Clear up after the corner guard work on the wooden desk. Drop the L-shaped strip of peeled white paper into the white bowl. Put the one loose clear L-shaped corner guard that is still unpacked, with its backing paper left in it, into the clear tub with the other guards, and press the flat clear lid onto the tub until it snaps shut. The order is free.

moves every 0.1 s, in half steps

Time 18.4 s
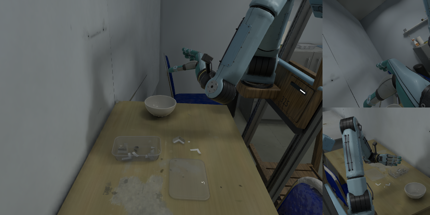C528 R519559463418511557547457577096t515488623i521606624m504606625r487607622l472604602e592490443

R503498501
Rm500498500
Ri498500500m500481499r500489501l500498501
Ri496500500m500456485r500458494l502476507
Ri495500500m502446462r502437467l506446496
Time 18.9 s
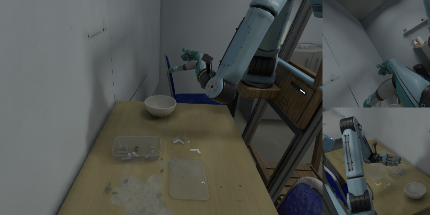C528 R519559462418511557547457577085t515488623i518605624m504570616r487575619l473587608e593490443

Rm502461457r503451448l507440468
Ri498500500m502484470r502479458l505463455
Rl501490466
Rm500499494l500501485
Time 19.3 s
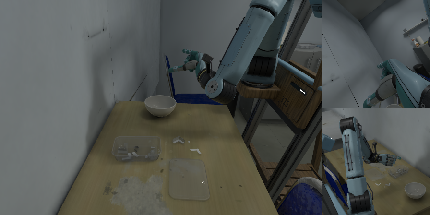C528 R519559462418511557547457577072t515488623i515605624m506544578r490539570l478538564e593490443

Ri500499500m500500496r500501495l500502494
R502500499502498499500t500503501i500496501
R501504497505496496500t500507501i500494501
R503510492510492489500t500510501i500492501
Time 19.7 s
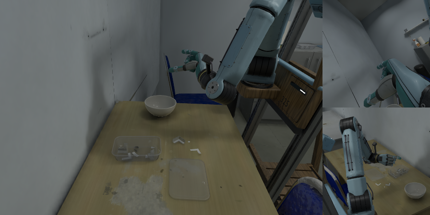C528 R519559462418511556547456577066t515491624i515601625m506544575r490540566l478539560e593490443

R502518486516488482500t500511500i500490500
R504526480522484476500t500510500i500490500
R504530476527480472500t500510500i500490500
R505534473528478470500t500510500i500490500
